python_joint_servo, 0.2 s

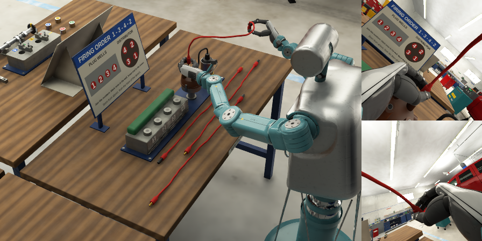R joints 15 30 27 104 45 -12 42, 586 -503 1036, 95 29 -9, 28 -76 59, 11, tips 15 33 124, 24 60 126, 7 60 126. L joints 78 -12 -71 44 -27 -30 173, 738 -170 992, 50 -86 -9, -86 -50 1, 11, tips 16 -34 124, 24 -60 126, 8 -60 126. Torso joints 226. Base. Camera -284 1660 2339, 39 -67 -63, -87 -50 -1
right.servo_j([0.256, 0.516, 0.469, 1.820, 0.778, -0.217, 0.731])
right.gripper.move(0.011)
right.move_thumb(0.015, 0.033, 0.124)
right.move_index(0.024, 0.060, 0.126)
right.move_middle(0.007, 0.060, 0.126)
left.servo_j([1.363, -0.212, -1.242, 0.760, -0.466, -0.515, 3.016])
left.gripper.move(0.011)
left.move_thumb(0.016, -0.034, 0.124)
left.move_index(0.024, -0.060, 0.126)
left.move_middle(0.008, -0.060, 0.126)
torso.move(0.226)
base.move(0.000, 0.000, 0.000)

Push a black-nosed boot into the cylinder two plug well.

right.servo_j([0.257, 0.515, 0.469, 1.821, 0.777, -0.219, 0.732])
right.gripper.move(0.000)
right.move_thumb(0.017, 0.060, 0.113)
right.move_index(0.022, 0.046, 0.121)
right.move_middle(0.005, 0.044, 0.118)
left.servo_j([1.361, -0.205, -1.255, 0.774, -0.456, -0.528, 2.986])
left.gripper.move(0.000)
left.move_thumb(0.018, -0.061, 0.113)
left.move_index(0.022, -0.047, 0.121)
left.move_middle(0.006, -0.044, 0.118)
